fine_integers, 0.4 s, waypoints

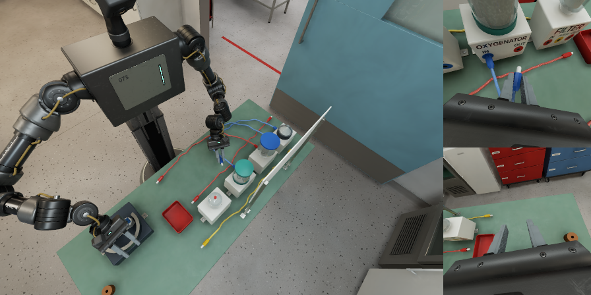R 546 -364 238, 72 17 -67, 23 -97 0, 40. L 420 171 92, 59 -25 -77, -39 -92 0, 16. Base. Camera 767 -183 1077, -35 36 -87, 64 77 6
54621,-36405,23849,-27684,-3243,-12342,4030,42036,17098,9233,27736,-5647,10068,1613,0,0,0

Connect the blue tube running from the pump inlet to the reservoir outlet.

54594,-36376,23836,-27688,-3244,-12341,4030,42923,31714,5598,29832,1744,10909,14,-6,0,3
